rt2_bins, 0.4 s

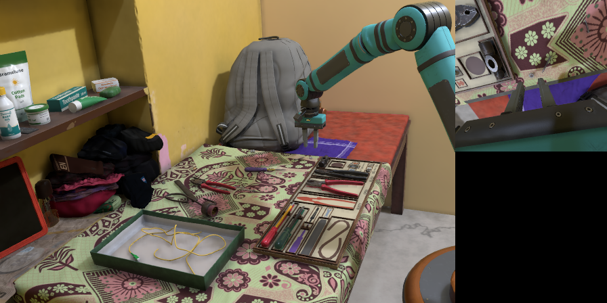R 279 -778 62, 0 0 -100, 76 -65 0, 29. Base. Camera 932 830 725, -18 -91 -36, -97 23 -8

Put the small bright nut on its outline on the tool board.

0 128 129 128 128 128 128 188 128 128 128
